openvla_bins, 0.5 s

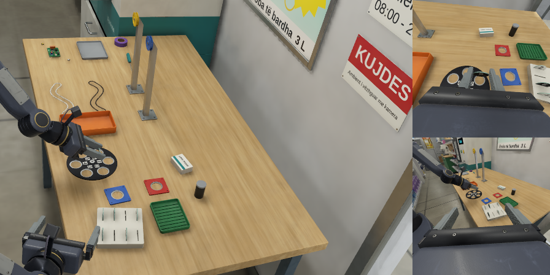R -299 196 1076, 6 -37 93, 98 19 2, 110. L -328 42 1514, 66 36 66, 34 64 -69, 37. Camera 1109, 18 -77 -61

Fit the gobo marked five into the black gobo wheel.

128 128 128 128 128 128 255 89 112 188 132 126 115 82
